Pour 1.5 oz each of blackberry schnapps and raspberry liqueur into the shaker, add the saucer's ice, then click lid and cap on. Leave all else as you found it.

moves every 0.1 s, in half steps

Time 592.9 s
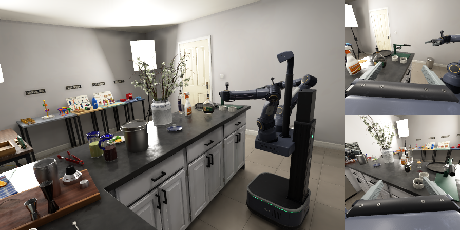C515 R723582738402516513513502599110e795558656 L619571652534511593593510465110e670562565

hold
R502496501 L502496501
R502486501e500488500 L502486501e500488500
R500474500e500472500 L500474500e500472500
R500464500e500460500 L500464500e500460500
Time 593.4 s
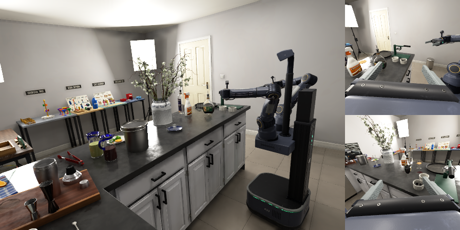C515 R723577738402516513513502599110e795555655 L619567652534511593593510465110e670560565

R500456500e500458500 L502454501e500458500
R502446501e501460498 L502446501e502458501
R502450501e501460498 L502450501e500458500
R500458500e500458500 L500458500e500458500
R500462500e499458502 L500460500e500458500
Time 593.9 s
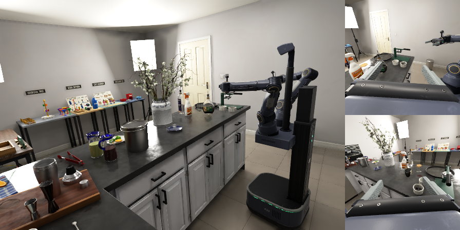C515 R723566738402516513513502599110e795544655 L619555652534511593593510465110e670548565

R500460500e500458500 L500458500e500458500
R502460501e500458500 L502458501e500458500
R502460501e500460500 L502460501e500460500
R502460501e500460500 L502460501e500460500
R500458500e500460500 L500458500e500460500
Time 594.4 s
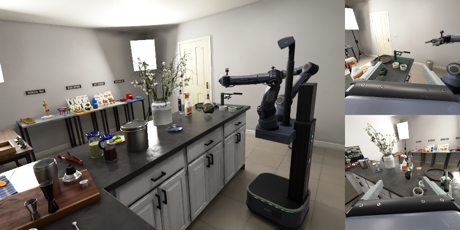C515 R723553738402516513513502599110e795532655 L619543652534511593593510465110e670537565

R500458500e500460500 L500458500e500460500
R502460501e500458500 L500460500e500460500
R502462501e500460500 L502462501e500460500
R500462500e500460500 L502462501e500460500
R500468500e501458503 L502468501e500460500
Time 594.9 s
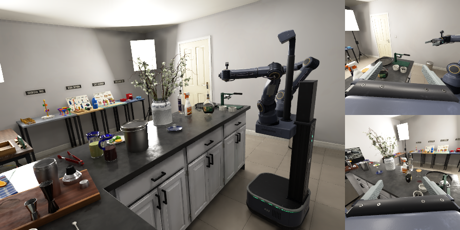C515 R723542738402516513513501599110e795521655 L619532652534511593593510465110e670525565

R502482501e501468503 L500480500e498470499
hold
hold
hold
hold
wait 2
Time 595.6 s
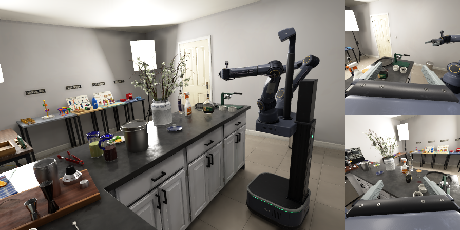C515 R723541738402516513513502599110e795517656 L619531652534511593593510465110e670522565

B500499504
B500496511
B500494518
B500492525
B501489531
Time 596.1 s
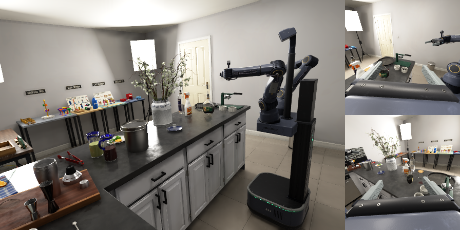C515 R719541739402516508508502600110e796517660 L620530647530511595595510469110e675522564

B501487538
B501485543
B501484549
B501482554
B501480560
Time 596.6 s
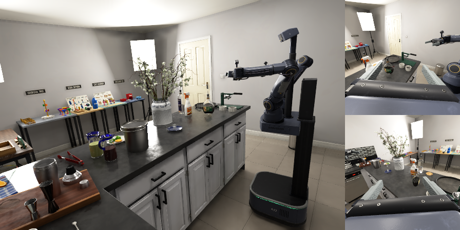C515 R707541742402516491491502600110e796517677 L625531634513511599599510486110e694522561

B501478564
B502477568
B502476572
B502476574
B502474577
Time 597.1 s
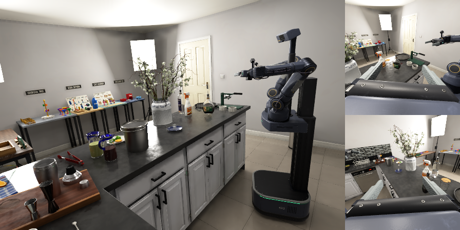C515 R691541742407516468468502595110e792517702 L636530618489511599599510510110e723522564

B502473581
B502473581
B502472583
L499500502 B503472584
B503473582
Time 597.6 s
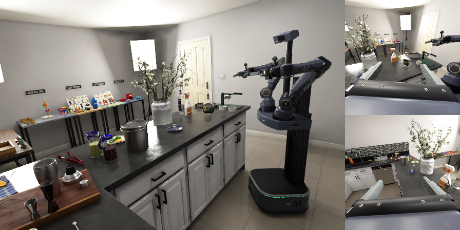C515 R670541736421516441440502580110e778517730 L656530601459511591591510540110e756522577

B503472585
B502472583
B502473579
B502474578
B502475576
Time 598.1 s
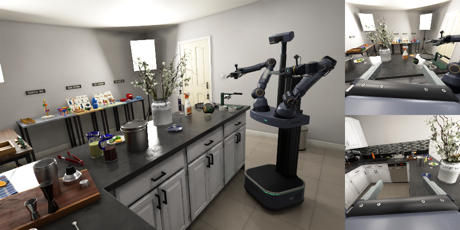C515 R652541724443516419418502558110e756517751 L680530591433511574575510566110e782522599

B502476573
B502477568
B501478564
B501480561
B501482554
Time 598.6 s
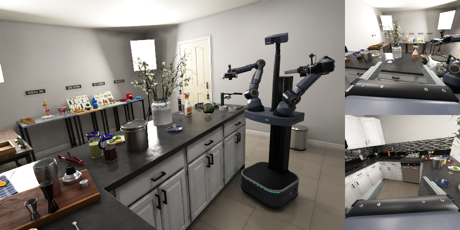C515 R639541708468516407405502532110e734517763 L704530589415511552553510584110e798522622

B501483549
B501486542
B501488538
B500490530
B500491524
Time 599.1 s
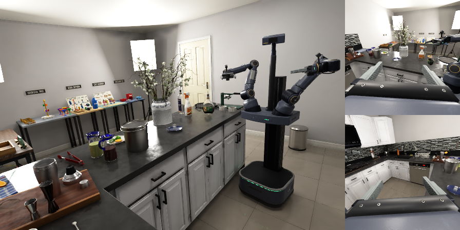C515 R634541698483516403401502517110e719517767 L716530591408511538539510592110e805522638

B500494518
B500496511
B500499505
hold
hold
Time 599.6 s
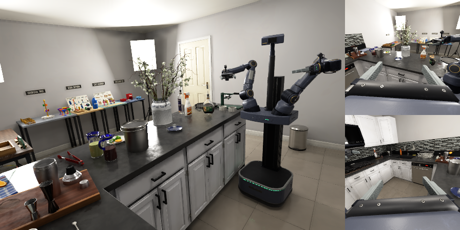C515 R633541696487516402401502513110e716517768 L720530591407511534535510593110e806522642

hold
hold
hold
R496500503
R487500502503502499500
R473500504507506499500e491490484
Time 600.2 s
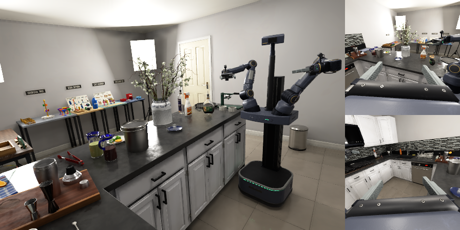C515 R632541696487517402401502514110e715517767 L720530591407511534535510593110e806522642

R460498508509510500500e486484475
R449498511512512499500e477480470
R435500515514514499500e469476465
R423502520515518497500e461476463
R414502525516520495500e453476461
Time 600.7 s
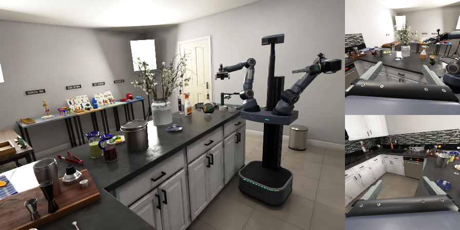C515 R616541699475529408403501526110e708511759 L720530591407511534535510593110e806522642

R405504533518520496500e444478461
R397506540518522496500e436482466
R391508551516524495500e429488471
R388510563514526496500e424492480
R385512575512526495500e420500489
